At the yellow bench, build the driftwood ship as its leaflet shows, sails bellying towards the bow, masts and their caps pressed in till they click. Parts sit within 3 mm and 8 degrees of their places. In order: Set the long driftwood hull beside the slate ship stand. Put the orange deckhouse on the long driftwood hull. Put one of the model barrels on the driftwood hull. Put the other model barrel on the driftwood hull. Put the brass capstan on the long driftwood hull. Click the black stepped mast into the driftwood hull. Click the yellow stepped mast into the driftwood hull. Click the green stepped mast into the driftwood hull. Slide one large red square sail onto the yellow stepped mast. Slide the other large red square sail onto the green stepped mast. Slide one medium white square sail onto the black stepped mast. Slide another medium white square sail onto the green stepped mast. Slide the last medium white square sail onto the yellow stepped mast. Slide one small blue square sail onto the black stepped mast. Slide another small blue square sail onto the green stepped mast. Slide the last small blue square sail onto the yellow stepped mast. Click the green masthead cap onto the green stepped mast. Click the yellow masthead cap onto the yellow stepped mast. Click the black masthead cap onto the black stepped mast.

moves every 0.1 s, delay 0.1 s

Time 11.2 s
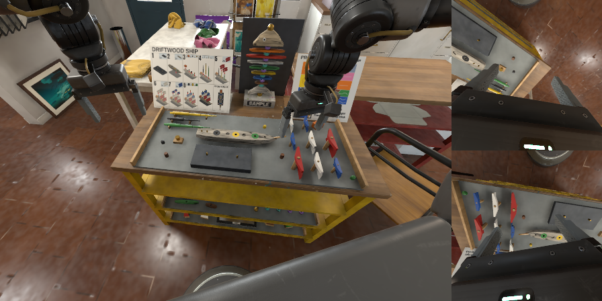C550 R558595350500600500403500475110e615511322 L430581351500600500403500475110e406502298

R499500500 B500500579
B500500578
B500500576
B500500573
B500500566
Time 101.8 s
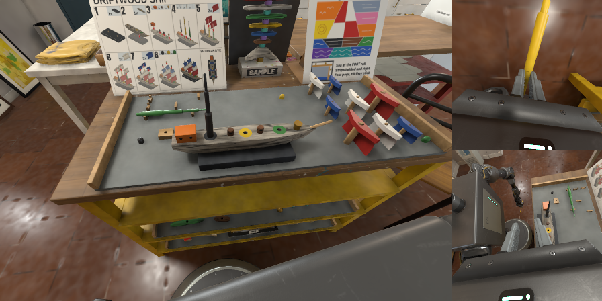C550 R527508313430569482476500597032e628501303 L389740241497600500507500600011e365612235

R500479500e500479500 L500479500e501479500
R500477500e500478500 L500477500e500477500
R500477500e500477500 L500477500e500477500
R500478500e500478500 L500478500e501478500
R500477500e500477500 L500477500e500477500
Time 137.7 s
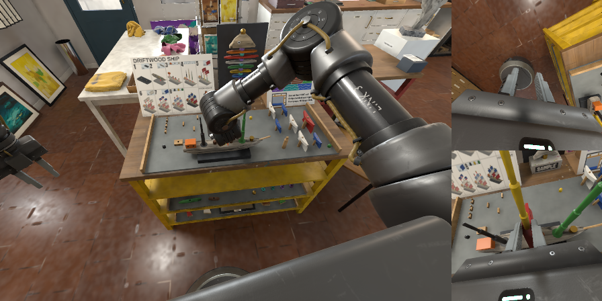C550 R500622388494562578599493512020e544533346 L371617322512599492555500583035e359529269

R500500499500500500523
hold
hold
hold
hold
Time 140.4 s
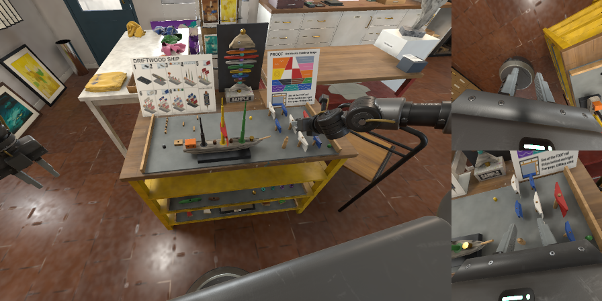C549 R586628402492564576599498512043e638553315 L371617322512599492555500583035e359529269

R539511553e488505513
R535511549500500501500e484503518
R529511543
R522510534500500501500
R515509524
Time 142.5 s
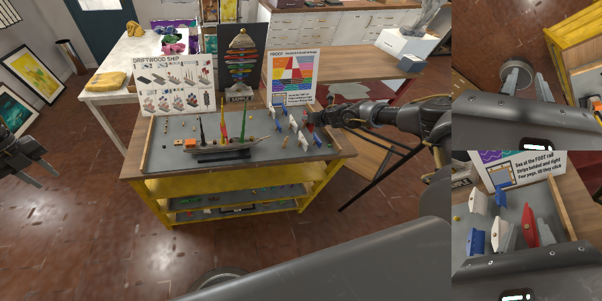C550 R606645429490564576599500513043e626563326 L371617322512599492555500583035e359529269

R500500500499500500460
R500500500499500500460
R500499500500500500460
R500499500500500500467
hold
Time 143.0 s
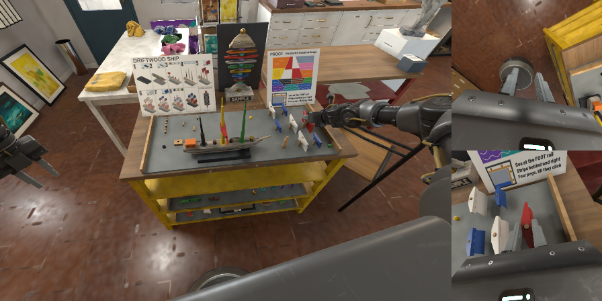C550 R606645429490565576599500513020e626563326 L371617322512599492555500583035e359529269

hold
R500498500
R500494500
R500489501
R499486500
R499479500
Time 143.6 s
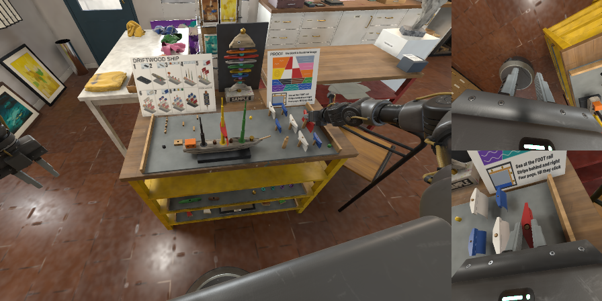C550 R606643429490565576599500513020e626562326 L371617322511599492555501583035e359529269

R500470500
R498458499
R493447496e512472490 Le500500500
R482445489e511469488
R468451481
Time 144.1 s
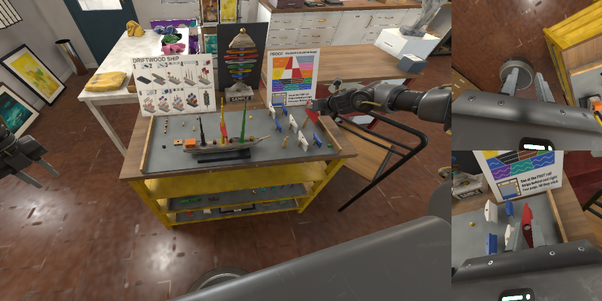C550 R604623428490564576599500512020e632550321 L371617322511599492555501583035e359529269

R457461475500500499500
R449469471
R447476470500500499500
R446479469
R445479469500500499500e481480515
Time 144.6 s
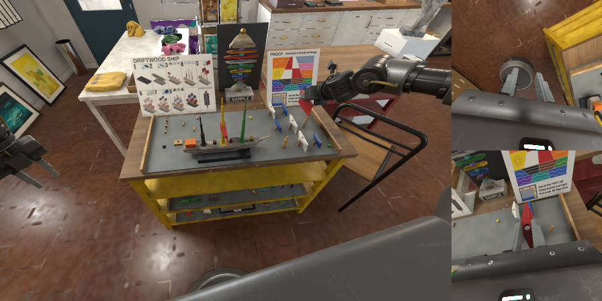C550 R584607416491564576599499512020e633543320 L371617322511599492555501583035e359529269

R445479467e474475519
R445479468499500498500
R445480468
R445480469
R446479469500500499500e444464523
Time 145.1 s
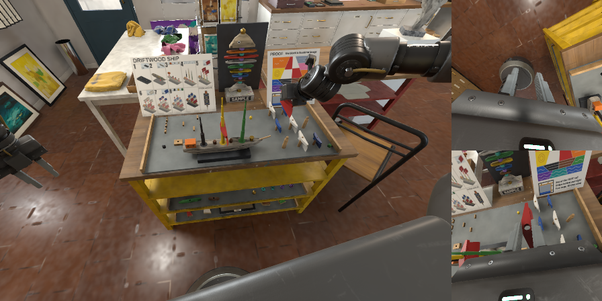C550 R555595399492565576599497513020e615529331 L371617322511599492555501583035e359529269

R449481470e439462519
R454485473e438459512
R463490478500501499500e445466507
R473494484e456473502
R483499489e469481499
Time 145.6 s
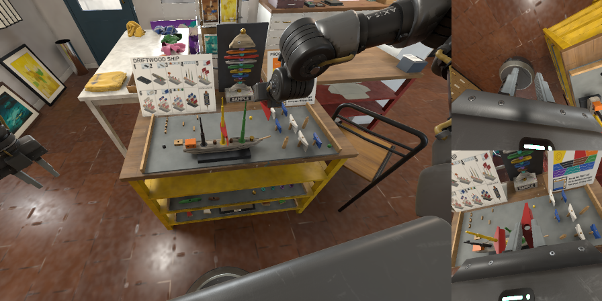C549 R533587386493564576599496513020e589511337 L371617322512599492555500583035e360529269

R490502493e479486498
R494503496e486492499
R496503498
hold
hold
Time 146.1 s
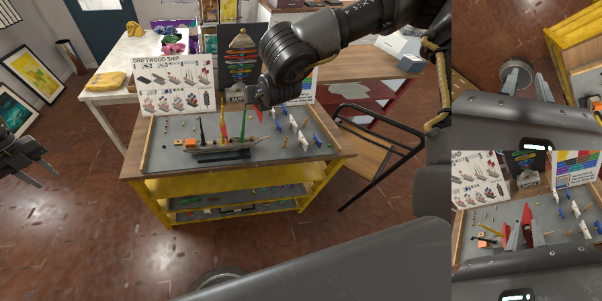C550 R528588383493564576599496512020e582508337 L371617322511599492555500583035e359529269

R500500500
hold
hold
hold
R494501506500500499500
R488503512
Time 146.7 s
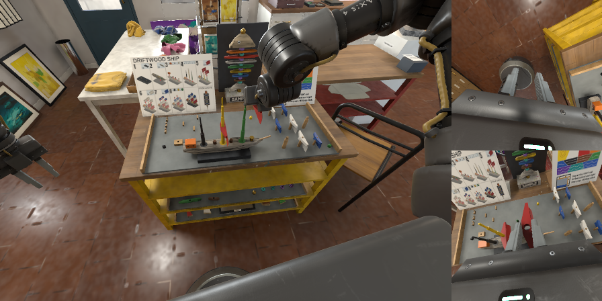C550 R527588384493564576599496512020e581508337 L371617322511599492555500583035e359529269

R483504516501499498500
R483505516
R489507511
R496510504
R500517500
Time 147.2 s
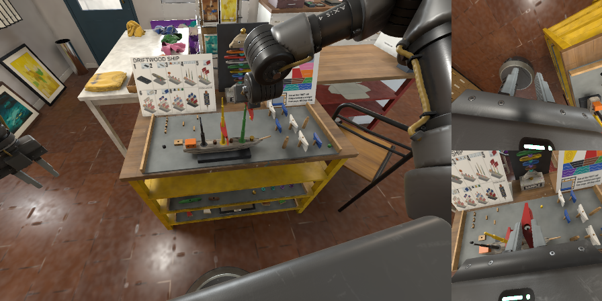C550 R521591390494564577599494513020e576511339 L371617322512599492555500583035e360529269

R501525499
R501532500
R500535500e490521509
R500533500e490521508
R500529499
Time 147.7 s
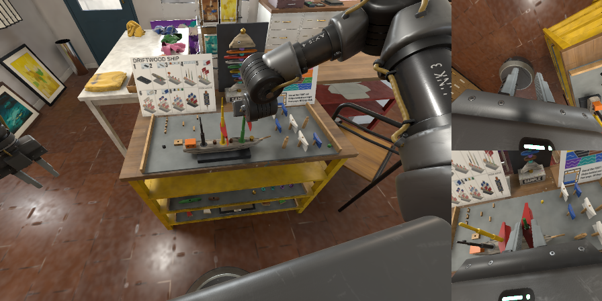C550 R521605390494564577599494513020e573520343 L371617322511599492555501583035e359529269

R501525499
R500522499e500524507
R500522500e502528507
R500525500e502527506
R501526500e500524505
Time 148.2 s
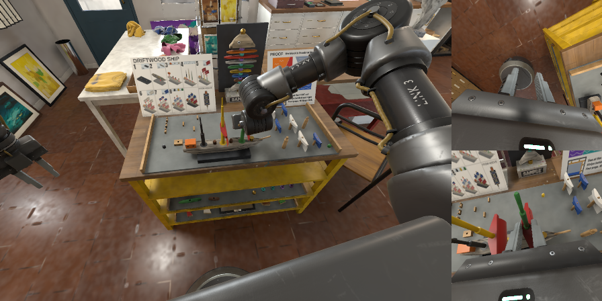C550 R521619390494564577599494513020e572534348 L371617322511599492555501583035e359529269

R500523500
R500517499
R500511499
hold
hold
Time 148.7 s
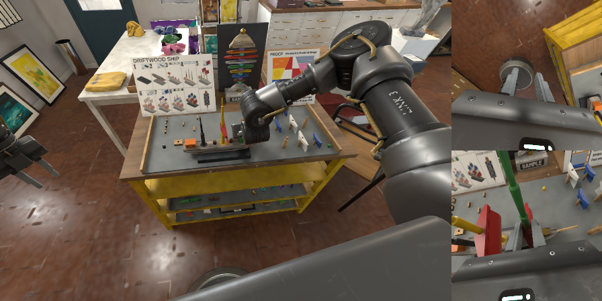C550 R521627390494564577599494513020e572540349 L371617322511599492555500583035e359529269

hold
R500501500500500500523
hold
hold
hold
hold
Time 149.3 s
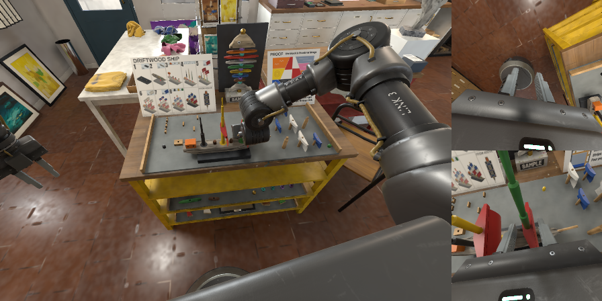C550 R521627390494564577599494513043e572541349 L371617322512599492555501583035e359529269

hold
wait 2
R501493491500500500496
R503485483
R509477477499500500500
R518476476
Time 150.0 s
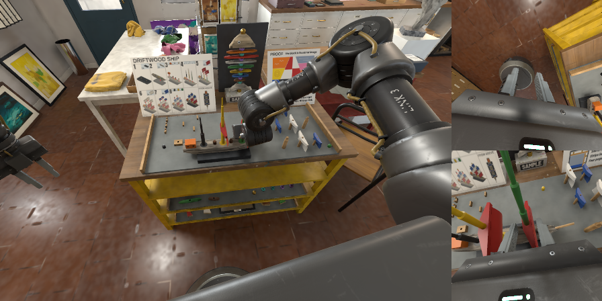C550 R522624386494564577599494513039e571539348 L371617322512599492555501583035e359529269

R538488480497501500500
R557504485496501500500
R569515490495501501500e590514480
R570519494495500501500e601522467
R567519501495500502500e608536450
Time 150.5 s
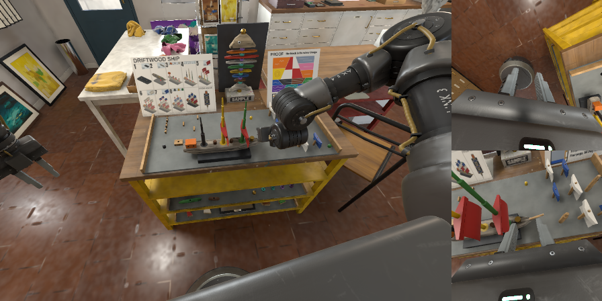C550 R549623377494569572599495513039e603538340 L371617322512599492555501583035e359529269

R564517510495500502500e597538442
R564516521495500501500e576531443
R559516529495500501500e549520456
R553517533496500501500e529512470
R545516532497500502500e516506482
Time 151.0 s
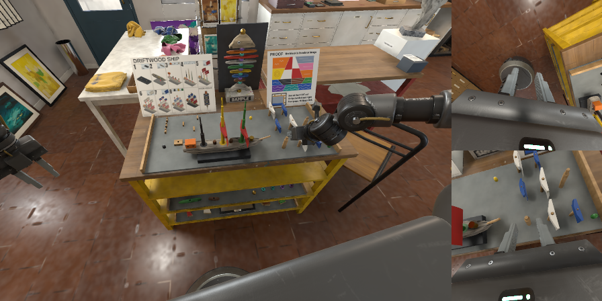C549 R579632388494575566599498512039e636551317 L371617322511599492555500583035e359529269

R534514525498500501500e509505492
R524512517498500501500
R514510510
R508508506
R503506503
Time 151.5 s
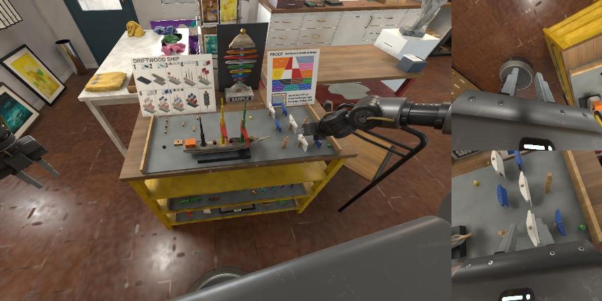C550 R591638396492577564599500512039e638553315 L371617322511599492555501583035e359529269

R502504501
R500502500
R500501500
hold
hold
hold
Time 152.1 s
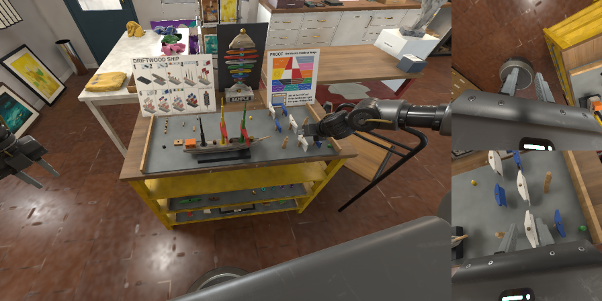C550 R591640396492577564599500512039e638554315 L371617322511599492555500583035e359529269

R500509500
R499517501500499500500
R500521501
R500518500
R500511499
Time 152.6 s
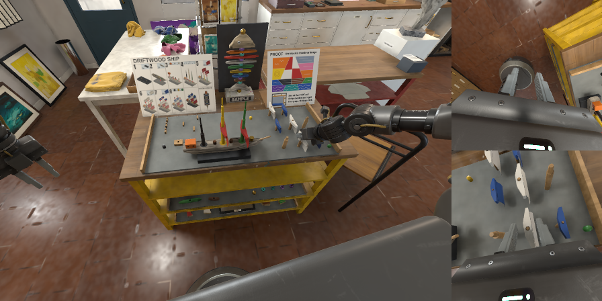C550 R591646396492577564599500513039e636557316 L371617322511599492555501583035e359529269

hold
hold
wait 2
R500500500500500500461
hold
hold
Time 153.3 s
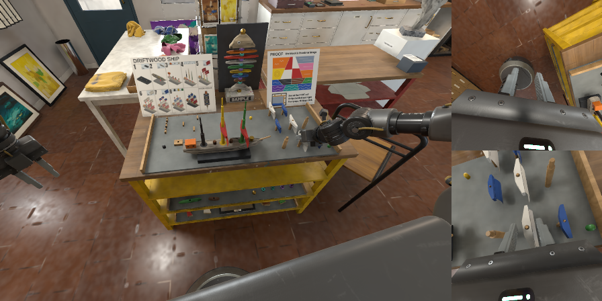C550 R591648396492577564599500513039e636558317 L371617322511599492555501583035e359529269

hold
hold
hold
R500498501
R500494501
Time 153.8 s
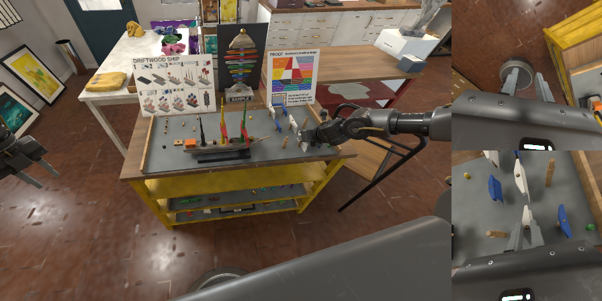C549 R591648396492576564599500513016e636558317 L371617322512599492555500583035e359529269

R500489500
R500486499
R500479500
R500469500
R500456500e506480493 Le500501500
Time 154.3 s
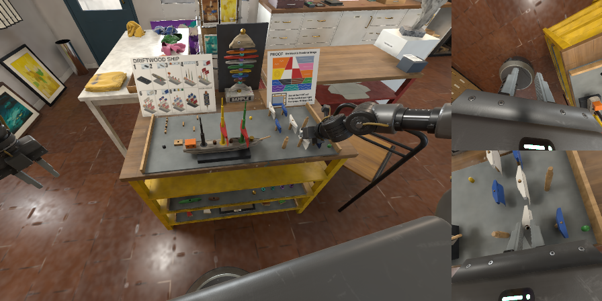C550 R591642396492576564599500513016e637556315 L371617322511599492555501583035e359529269

R499445500
R492439499
R482438497
R470443495499500499500
R458451494
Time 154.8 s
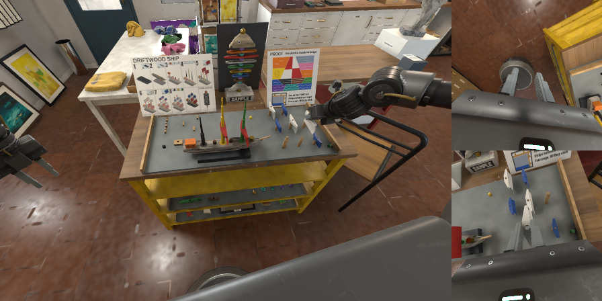C549 R587612396491576564599500513016e638543314 L371617322511599492555500583035e359529269

R448459492e467466529
R443466490e459465532
R441469489500500498500e453464532
R440471489e448465530
R440471490e444462525
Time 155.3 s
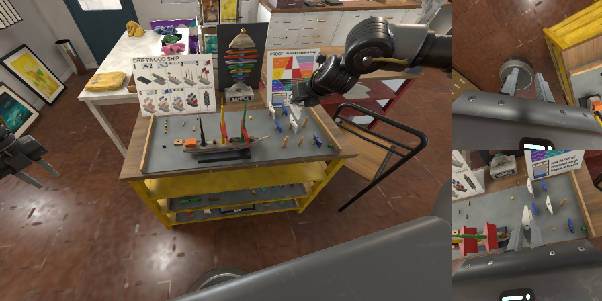C550 R560593391493577564599498513016e618526328 L371617322511599492555501583035e359529269

R440472490e440456518
R440472489500500499500e436450510
R441472489e435454504
R440471489500500499500e436460499
R441471489e436462493
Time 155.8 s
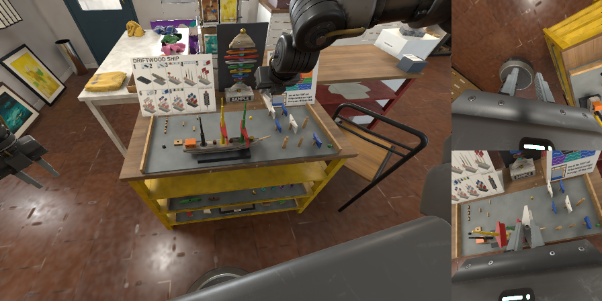C550 R533581387494577564599497513016e594508333 L371617322511599492555501583035e359529269

R441471489500500499500e438467490
R441471489e440475489
R440477489e441483489
R440486489e439485484
R447504491500499499500e443495488
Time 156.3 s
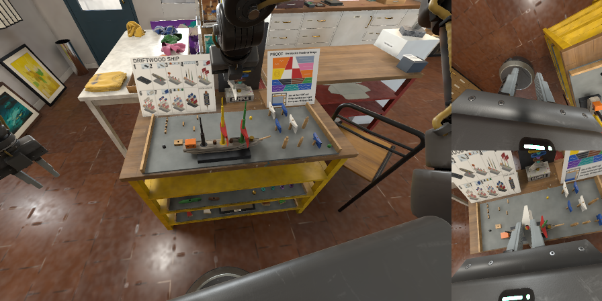C550 R500566381495577564599496513016e556492327 L371617322511599492555501583035e359529269

R460526493e454510499
R476543496
R490552499
R498553500
R501549500
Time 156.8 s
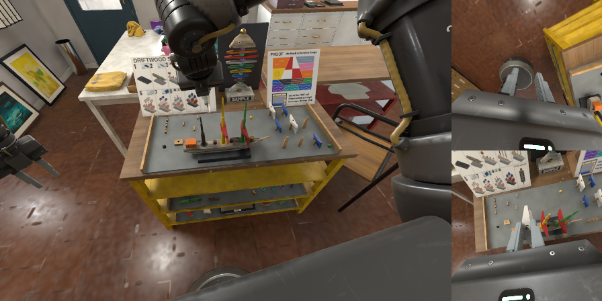C550 R486583378496577564599495513016e541501331 L371617322512599492555500583035e359529269

R500542499
R500533498
R500523499
R500515500
R501510500
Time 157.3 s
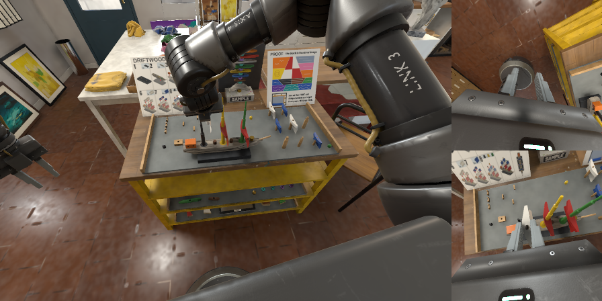C550 R486600378495577564599495513016e538511336 L371617322512599492555500583035e360529269

R501506500
hold
R500501500
hold
hold
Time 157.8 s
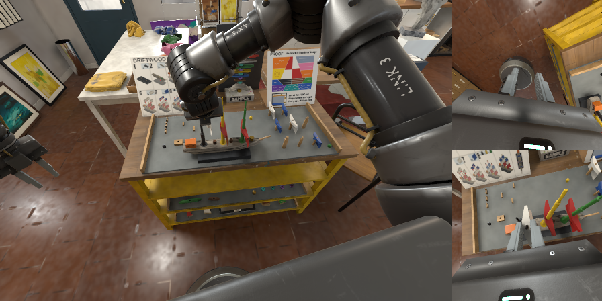C550 R485603378495577564599495513016e537513337 L371617322512599492555500583035e359529269

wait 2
R494501505
R488502512
R484503516
R485504516
R490506511
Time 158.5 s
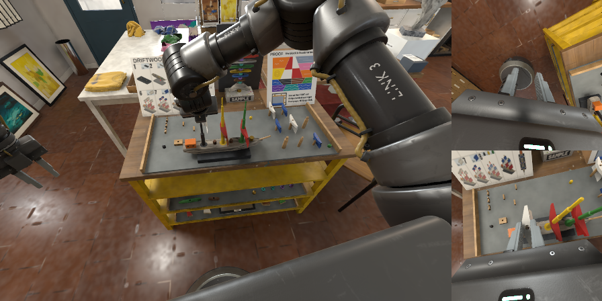C550 R481604383496577563599495513016e534515337 L371617322511599492555500583035e359529269

R496509504
R500515500
R500521500
R500522500
R500519501
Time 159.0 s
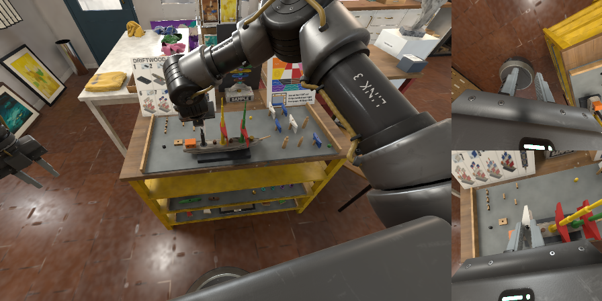C550 R479612385495577564599495513016e531523339 L371617322511599492555500583035e359529269

R500520500
R500523499
R500524499
R500523500
R500517500e501518505
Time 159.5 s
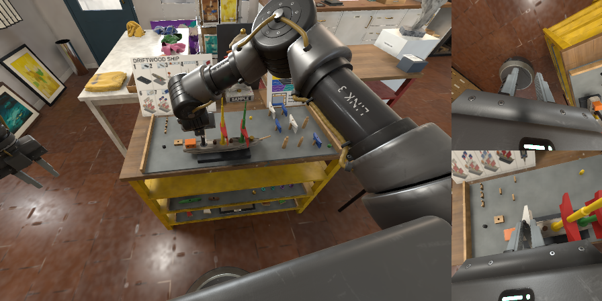C550 R479623385495577564599495513016e529531340 L371617322511599492555500583035e359529269

R500511499e503516505
R501504500
hold
R500500500
hold
hold
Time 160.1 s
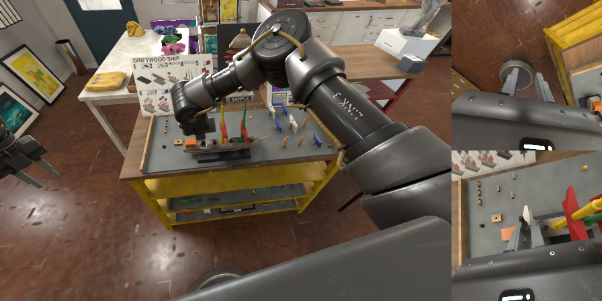C550 R479626385495577564599495513016e530535342 L371617322512599492555500583035e359529269

R500500500500500500523
hold
hold
hold
hold
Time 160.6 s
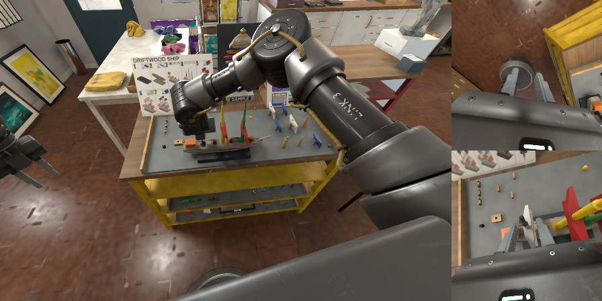C550 R479626385495577564599495513039e530535342 L371617322512599492555500583035e359529269

hold
R501492493
R501482486
R501468482
R504459482
R516454488501501500500
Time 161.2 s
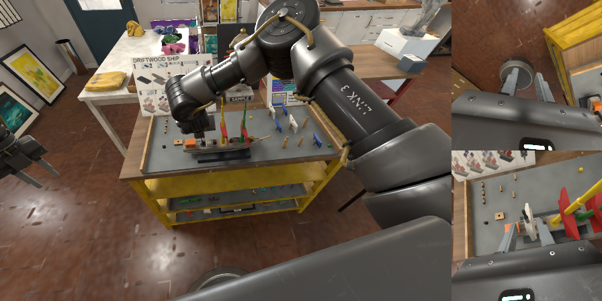C550 R480615379495577564599495513039e532526340 L371617322512599492555500583035e359529269

R530458494
R547477498501500501500e543477504
R561497498502500501500e551488508
R567512498502500501500e553500510
R568517498502500501500e555507509
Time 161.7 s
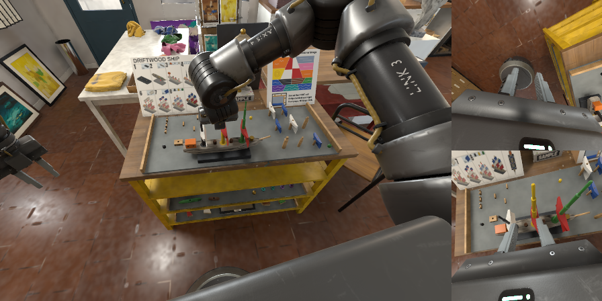C550 R503606377494575566599496513039e553517342 L371617322512599492555500583035e359529269

R566518499502500501500
R565519502502501501500
R564519508503501501500
R564520514503500501500e585538495
R562520521503500501500
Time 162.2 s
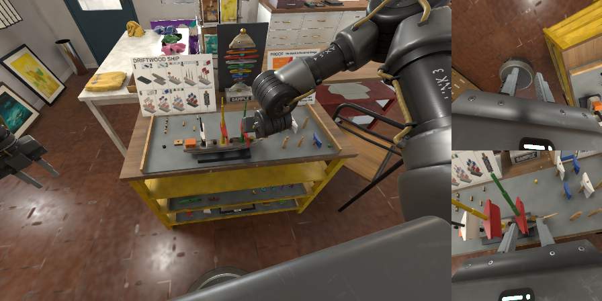C550 R535616379493571570599497513039e588527343 L371617322512599492555500583035e360529269

R560520527502500501500
R554519533502500501500e579544467
R551518538503500502500e567542465
R547517544504500502500e546530471
R545516549
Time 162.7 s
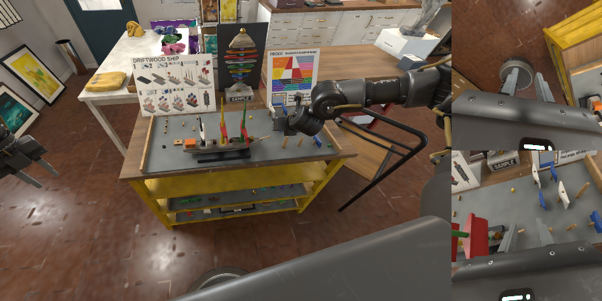C549 R563626396493569572599499511039e623547329 L371617322511599492555500583035e359529269

R541516551503499501500
R539516551503499502500
R535516546503499502500
R530515540503499501500
R521513530
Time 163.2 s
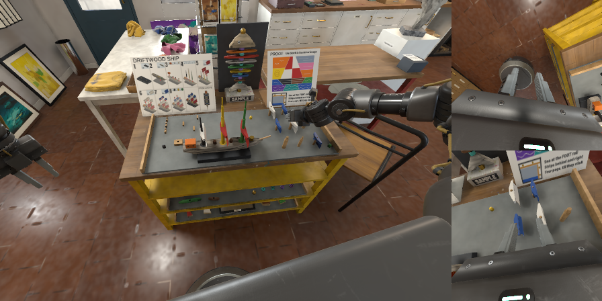C550 R582634417491566575599500512039e626553326 L371617322511599492555500583035e359529269

R513511521502500501500
R507508513e492504506
R504507508e493502505
R501504504e496501503
R500505501
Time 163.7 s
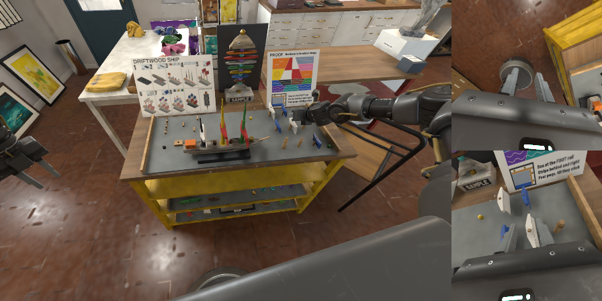C550 R588640426491564576599500512039e623558329 L371618322512599492555501583035e359530269

R499502501
hold
R500500500
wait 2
R500509500
R500517500
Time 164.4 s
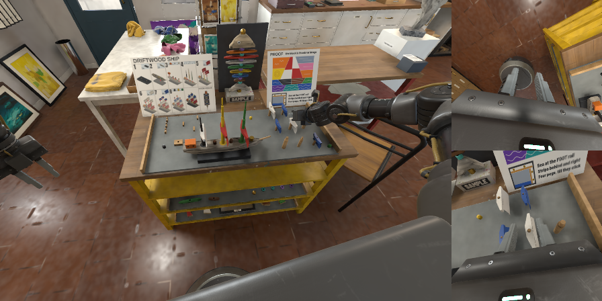C550 R588640426491564576599500512039e622558330 L371617322512599492555500583035e359529269

R499520500500499500500
R499516501
R500510500
hold
hold
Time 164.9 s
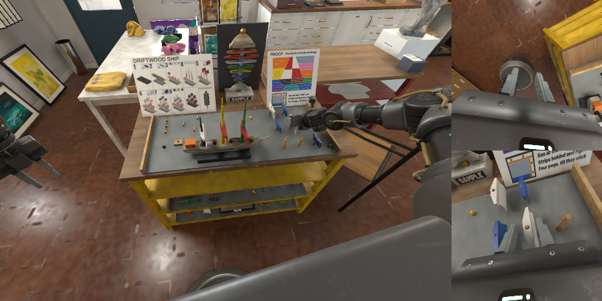C550 R588648426490564576599500513039e620563331 L371617322511599492555501583035e359529269

hold
hold
R500500500500500500461
hold
hold
R500499500
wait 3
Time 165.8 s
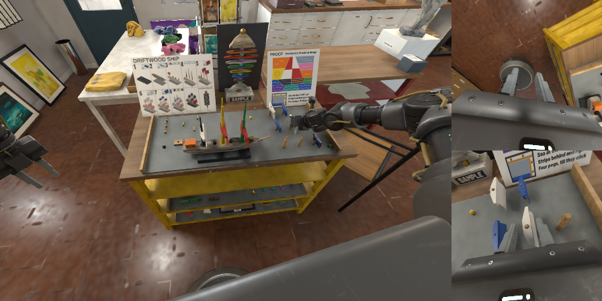C550 R588648426490564576599500513028e620563331 L371617322511599492555500583035e359529269

hold
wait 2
R500500500
R500496500
R500491500
R500486500
